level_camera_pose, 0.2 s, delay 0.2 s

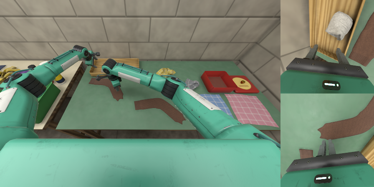R -175 562 442, 0 100 1, -46 -1 89, 10. L -406 537 724, 2 84 54, -3 54 -84, 65. Base. Head 0 54. Camera 660, 0 82 58, 100 0 0
R456640360500600501454499589010 L398634431502584554497554416065 B500500500 E500500

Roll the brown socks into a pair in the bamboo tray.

R456640361500600501454499589017 L398634429505586551488551415065
